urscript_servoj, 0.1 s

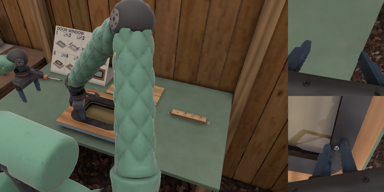R joints 147 -3 -139 115 -31 41 137, 585 110 67, 0 -1 -100, -97 -25 0, 17. L joints 112 70 -99 118 -79 96 -54, 642 396 122, 0 0 -100, -98 22 0, 88. Torso joints 490. Base. Camera -175 -299 870, 76 11 -64, 14 -99 1
servoj([2.5620, -0.0469, -2.4217, 2.0138, -0.5439, 0.7129, 2.3932]) # right
rq_move(216) # right
servoj([1.9495, 1.2179, -1.7353, 2.0635, -1.3713, 1.6787, -0.9470]) # left
rq_move(51) # left
set_torso([0.490])
set_base([0.000, 0.000, 0.0000])

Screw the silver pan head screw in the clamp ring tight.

servoj([2.5291, -0.0068, -2.3889, 2.0149, -0.6130, 0.7390, 2.2489]) # right
servoj([1.9493, 1.2168, -1.7354, 2.0630, -1.3712, 1.6789, -0.9465]) # left
set_base([0.000, 0.000, 0.0001])
